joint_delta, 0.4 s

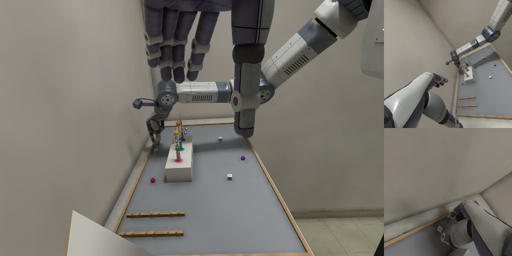R joints 37 22 -22 65 3 -77 67, 670 -350 65, 2 12 -99, 60 -80 -9, 13, tips 15 27 124, 15 66 125, 6 43 74, -10 40 66, -21 39 59. L joints 42 49 -24 120 88 -75 -15, 479 151 363, 11 -23 -97, -40 88 -26, 96, tips 15 12 123, 21 -106 124, 4 -106 125, -13 -107 122, -28 -104 102. Torso joints 851. Base. Camera 493 349 408, 3 -92 -39, -100 -1 -7

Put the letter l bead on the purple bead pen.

R503469496430456530563493t500505500i500495500m500500500r500500500l500500499 L500500500501500500501500 B500500500
